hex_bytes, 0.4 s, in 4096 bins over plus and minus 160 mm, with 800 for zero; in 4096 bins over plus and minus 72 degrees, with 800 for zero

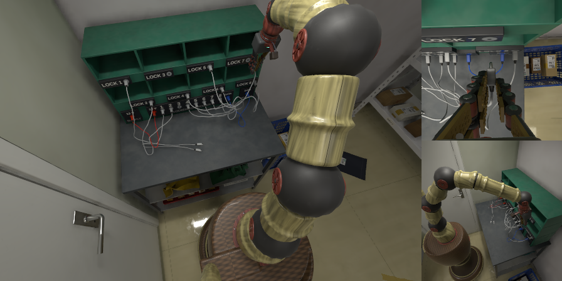R 204 575 721, -7 97 23, 96 1 27, 12. Base. Camera 1698, 0 87 50, 100 0 0

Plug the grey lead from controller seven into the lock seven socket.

8C380B8257FD80380EFFD800800800
